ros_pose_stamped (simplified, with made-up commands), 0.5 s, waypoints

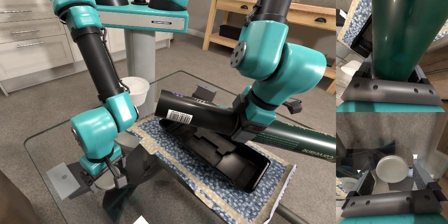R 707 4 26, 0 0 -100, 82 -57 0, 94. L 636 370 193, -16 -16 -97, 98 -11 -14, 72. Camera 975 165 502, -77 2 -63, -3 100 7
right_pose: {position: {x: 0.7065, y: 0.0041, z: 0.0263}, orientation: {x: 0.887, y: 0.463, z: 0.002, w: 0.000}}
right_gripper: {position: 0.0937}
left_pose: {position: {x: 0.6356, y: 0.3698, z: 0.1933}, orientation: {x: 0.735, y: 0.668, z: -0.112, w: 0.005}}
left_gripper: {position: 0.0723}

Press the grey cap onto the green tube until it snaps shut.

right_pose: {position: {x: 0.7066, y: 0.0037, z: 0.0135}, orientation: {x: 0.887, y: 0.463, z: 0.002, w: -0.002}}
left_pose: {position: {x: 0.6357, y: 0.3700, z: 0.1939}, orientation: {x: 0.735, y: 0.669, z: -0.111, w: 0.004}}
left_gripper: {position: 0.0627}
